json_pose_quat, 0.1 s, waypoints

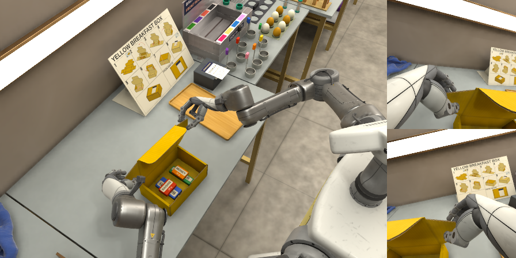R 656 -113 978, 19 68 -71, 96 -27 0, 26, tips 15 30 134, 25 72 135, 7 72 135, -11 43 71. L 656 188 978, 19 -68 -71, -96 -27 0, 26, tips 15 -29 134, 25 -72 135, 7 -71 136, -11 -44 72. Base. Camera 130 511 1969, 38 -49 -78, -79 -62 0
{"right": {"position": [0.656, -0.113, 0.978], "rotation": [0.232, -0.737, -0.557, -0.305], "gripper": 0.026, "thumb": [0.015, 0.030, 0.134], "index": [0.025, 0.072, 0.135], "middle": [0.007, 0.072, 0.135], "ring": [-0.011, 0.043, 0.071]}, "left": {"position": [0.656, 0.188, 0.978], "rotation": [0.230, 0.736, -0.558, 0.305], "gripper": 0.026, "thumb": [0.015, -0.029, 0.134], "index": [0.025, -0.072, 0.135], "middle": [0.007, -0.071, 0.136], "ring": [-0.011, -0.044, 0.072]}, "base": [0.000, 0.000, 0.000]}

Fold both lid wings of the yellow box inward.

{"right": {"rotation": [0.230, -0.733, -0.562, -0.307], "gripper": 0.025, "thumb": [0.015, 0.029, 0.134], "index": [0.025, 0.072, 0.136], "ring": [-0.011, 0.044, 0.070]}, "left": {"thumb": [0.015, -0.030, 0.134], "index": [0.025, -0.072, 0.136], "middle": [0.007, -0.071, 0.135], "ring": [-0.011, -0.044, 0.071]}, "base": [0.000, 0.001, 0.000]}
